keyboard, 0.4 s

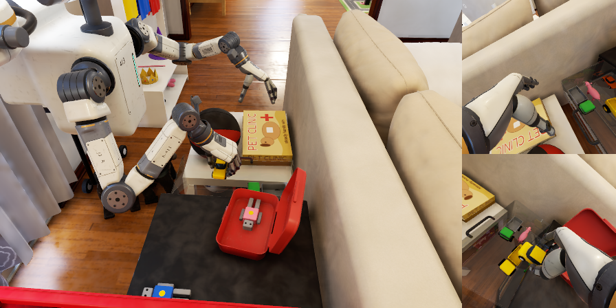R -35 619 696, -11 98 14, 99 11 2, 34, tips 15 21 124, 21 71 126, 4 69 125, -13 69 122, -28 66 109. L 88 570 997, -2 97 -26, -100 0 8, 96, tips 15 12 123, 21 -106 124, 4 -106 125, -13 -107 122, -28 -104 102. Camera 1387, -1 64 77, 100 1 0

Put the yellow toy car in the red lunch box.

R> d22 r3 s77 q24 x15 thumb 1 0 0 middle 0 1 0 ring 0 1 0
